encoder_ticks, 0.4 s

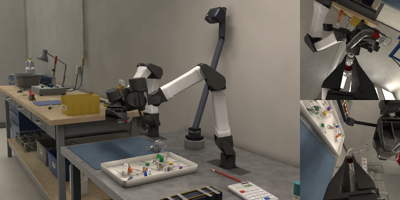R joints 15 -3 142 -31 40 75, 360 -58 1016, 40 89 -20, 6 19 98, 13. L joints 29 10 111 -23 17 5, 346 -48 1083, -22 -98 -4, 96 -20 -21, 18. Camera 1057 1299 1331, -51 -85 -14, -85 52 1
2217,2009,3665,1701,2509,2899,13,2381,2159,3308,1786,2241,2105,18

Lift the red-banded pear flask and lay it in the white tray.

2217,1985,3627,1779,2512,2887,8,2381,2159,3308,1786,2241,2105,14
